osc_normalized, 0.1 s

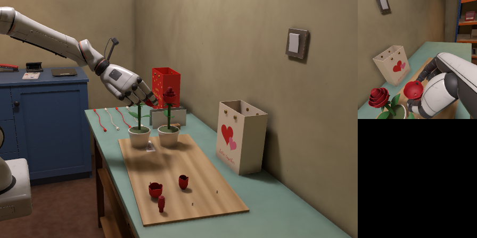R 632 41 236, 70 11 -71, 17 -99 1, 29, tips 22 32 176, 21 100 178, 9 64 89, -15 60 79, -31 60 72. Camera 193 -1156 611, 40 85 -33, 91 -42 4

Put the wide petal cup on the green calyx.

[-0.068, 0.065, 0.068, -0.002, 0.003, -0.023, 0.80, 0.000, 0.000, 0.000, 0.000, 0.000, 0.000, 0.000, 0.000, 0.000, 0.000, 0.000, 0.000, 0.000, 0.000, 0.000]
